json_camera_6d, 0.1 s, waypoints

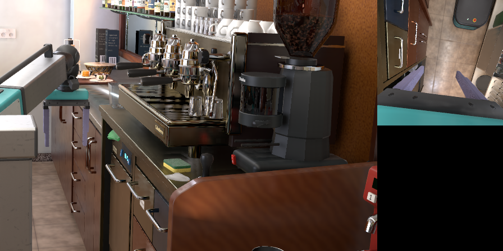R -384 52 1922, -5 98 20, -95 1 -31, 105. Camera 483, 5 -98 -20
{"arm": {"position": [-0.384, 0.052, 1.922], "rotation": [0.306, 0.206, -0.930, -0.951, 0.014, -0.309], "gripper": 0.105}}

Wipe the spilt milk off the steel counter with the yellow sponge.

{"arm": {"position": [-0.344, 0.043, 1.904], "rotation": [0.298, 0.206, -0.932, -0.953, 0.012, -0.302], "gripper": 0.080}}
